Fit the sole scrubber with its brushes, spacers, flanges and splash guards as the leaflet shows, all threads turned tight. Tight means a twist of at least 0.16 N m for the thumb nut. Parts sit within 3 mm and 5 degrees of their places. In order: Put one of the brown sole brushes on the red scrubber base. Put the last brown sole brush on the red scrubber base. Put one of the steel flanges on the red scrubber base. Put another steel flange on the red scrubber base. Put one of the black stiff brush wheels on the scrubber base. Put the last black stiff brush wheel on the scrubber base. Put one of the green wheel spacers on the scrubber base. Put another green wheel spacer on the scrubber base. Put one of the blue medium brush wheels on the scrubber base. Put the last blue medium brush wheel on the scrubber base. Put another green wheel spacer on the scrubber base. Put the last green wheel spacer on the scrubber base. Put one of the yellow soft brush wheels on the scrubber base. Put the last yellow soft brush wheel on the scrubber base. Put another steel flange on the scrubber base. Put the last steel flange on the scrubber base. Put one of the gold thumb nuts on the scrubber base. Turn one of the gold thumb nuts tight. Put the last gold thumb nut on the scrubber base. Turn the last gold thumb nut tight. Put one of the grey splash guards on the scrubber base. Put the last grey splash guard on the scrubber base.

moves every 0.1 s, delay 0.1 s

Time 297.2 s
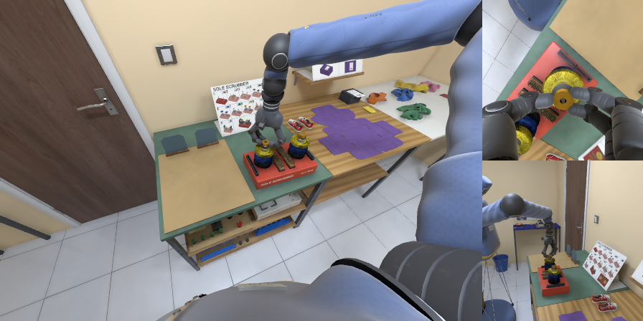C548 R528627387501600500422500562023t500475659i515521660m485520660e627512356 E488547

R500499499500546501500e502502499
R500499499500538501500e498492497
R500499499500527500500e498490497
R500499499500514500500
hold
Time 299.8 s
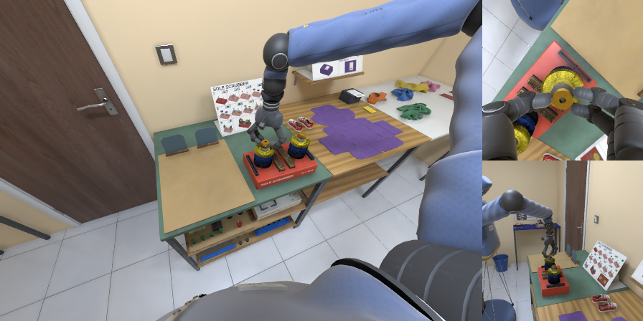C548 R528627388500600500410500544033t500471659i515526661m485526660e626508355 E488547

R499498499500451500500e500495498
R499499499500451500500
R499498499501451500500e498494498
R499499498500451500500
R498498498500451500500e498494498
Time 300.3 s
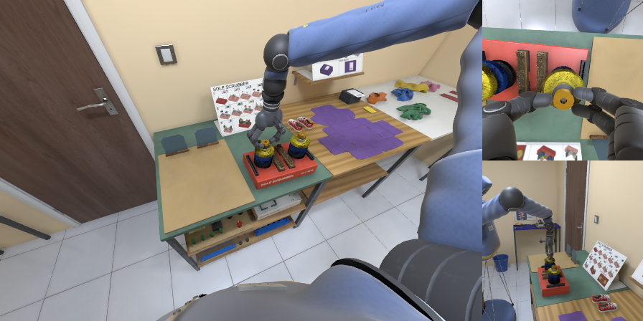C548 R528627388500600500409500457033t500472659i515527661m485526660e625504354 E488547

R499499499501451499500
R499498499501451499500e498494499
R499498498500451500500
R499498498500451500500e499494498
R499499498500451500500
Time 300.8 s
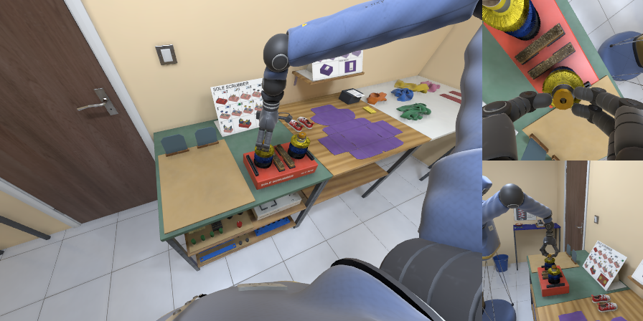C548 R528627387500600500477500403033t500472659i515527661m485526660e623501353 E488547

R499498499501451500500e497494498
R499499499501451500500
R499498498500451500500e497494498
R499498498500451499500
R499498499501451500500e496493498
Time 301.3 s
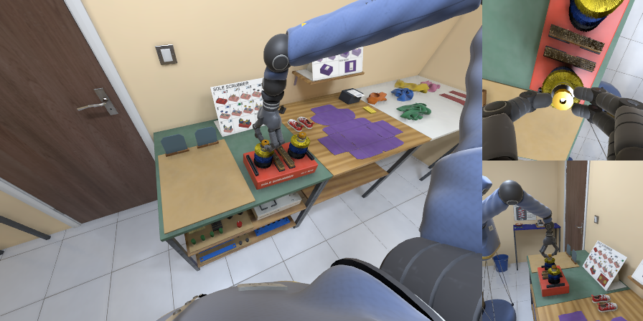C548 R528627387500600499562500421033t500472659i515527661m485526660e622497352 E488547

R499499499501451500500
R500498498500451500500
R500498498500451500500e497494498
R499498499500451500500
R499498499501451500500e495492498
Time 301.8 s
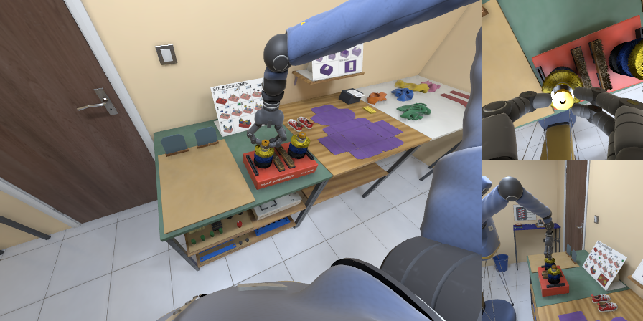C548 R528627387500600500600500500033t500472659i515527661m485526660e619492351 E488547

R500499499501451500500
R500498499500451500500
R500499499500451499500e495493498
R499499499501455500500e498498499
R499498499501463500500i500500499e508513503
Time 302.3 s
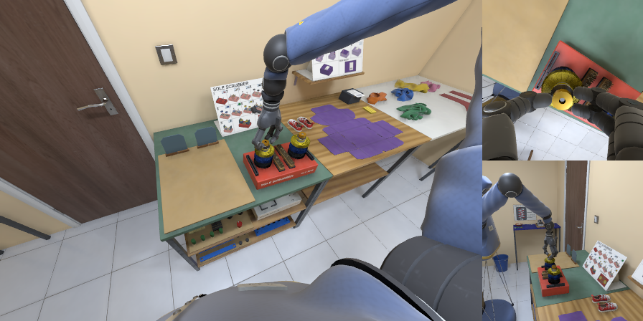C548 R528627387500600500563500578033t500471659i515527661m485526660e616488350 E488547

R500498499500474500500e513521506
hold
R499499499500497500500
Rt500501499
hold
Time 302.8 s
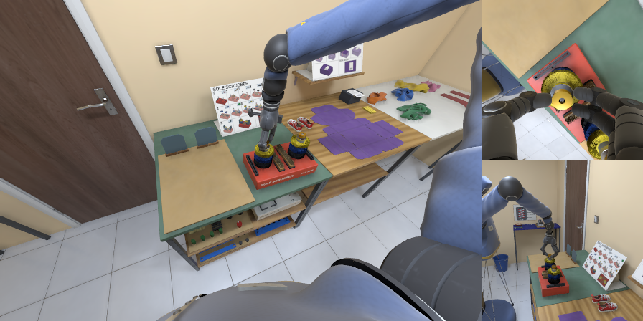C548 R528627387500600500536500593033t500471659i515526660m485526660e619492351 E488547

Ri500495500m500495499e502505501
R500499499500502500500m500495500e505510502
R500499499500504500500m500495500e506515504
R499498499500504500500i500495500m500495500e507515504
R499498499500504500500i500495500m500495500e506512503
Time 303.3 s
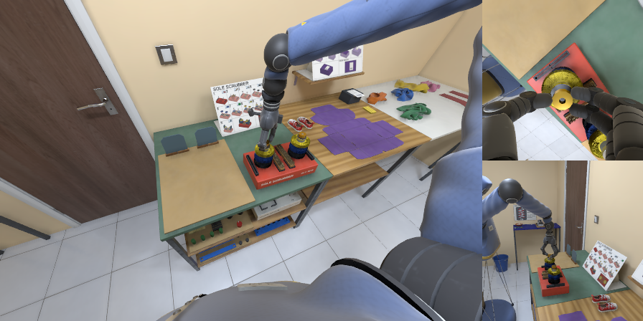C548 R528627387500600500540500592027t500472658i515522660m485522660e621495351 E488547

R499498499500505500500i500500501m500495500e503508502
R499499498500511499500t500503499i500499499m500499499
R499499498500520500500t500506498i500498498m500498498
R498499498500529500500t500507497i500496497m500496497
R499499498500540500500t500505498i500496498m500496498e504508502
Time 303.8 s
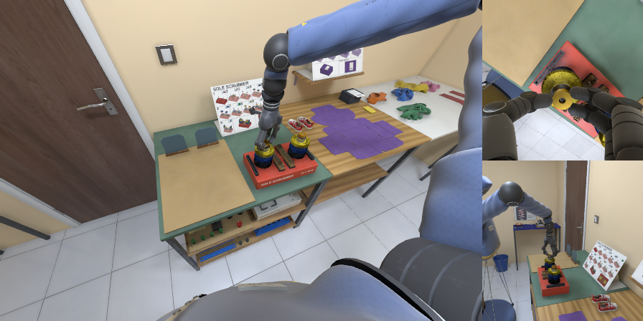C548 R528627387500600499560501580025t500473658i515520660m485520660e622498352 E488547

R499499499500547500500t500505498m500495498
R499498499500549500500t500506498i500495498m500495498e503509502
R499498499500549500500
R499498499500549500500e504507501
R499498499500550500500t500508497i500493498m500493497
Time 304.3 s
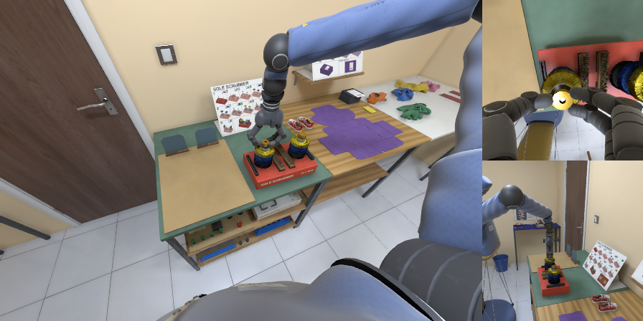C548 R528627387500600500600500508024t500474658i515520659m485520660e624502353 E488547

R499498499500549500500
R499499500500548500500e501501500
R499499500500548500500
R499498500500548500500e502503500
R499499500500549500500
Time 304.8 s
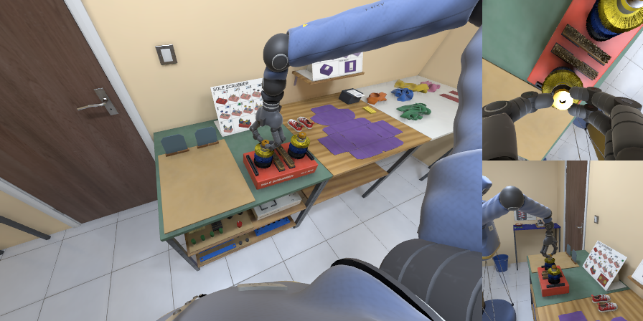C548 R528627387500600500569500428023t500474658i515520660m485520660e624504354 E488547

R499499500500550500500e504506501
R499499500500550500500
R500499500500549500500
R500499500500549500500e505509501
R500498500500549501500
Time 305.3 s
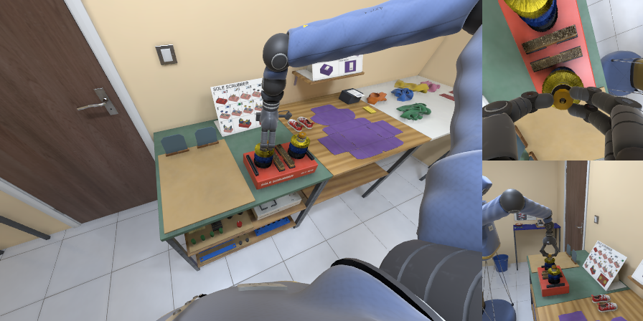C548 R528627387500600500486500401023t500475658i515520660m485520660e625507355 E488547

R500499500500550501500e505507500
R500499500500550500500
R500499500500549500500
R500499499500549500500e504508501
R500499499500550500500
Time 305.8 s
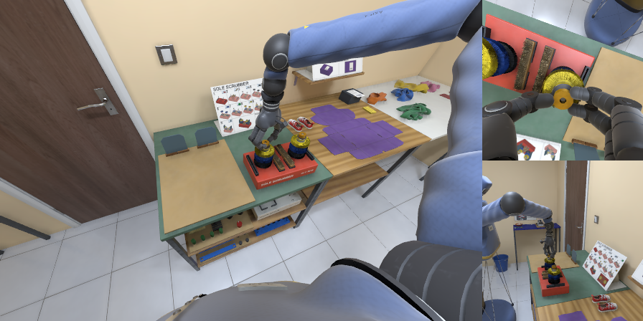C548 R528627388500600500414500450023t500475658i515520660m485520660e627510355 E488547

R500499499500550500500e503507501
R500499499500549501500
R500499499500549500500e503507501
R500499499499550500500
R500499499500550500500e504505500
